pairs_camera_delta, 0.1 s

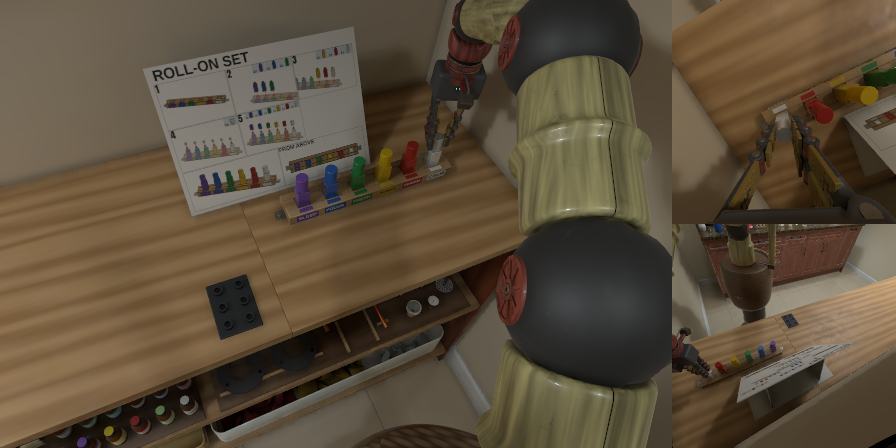R 225 -190 993, -6 58 82, -100 -2 -6, 23. Base. Camera 796, 6 -57 -82

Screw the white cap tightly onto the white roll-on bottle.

position x=+1 y=-1 z=+0 rotation rx=-1.2 ry=+16.2 rz=+23.4 grip=-10 | base forward=+0 left=+0 turn_left=+0.0
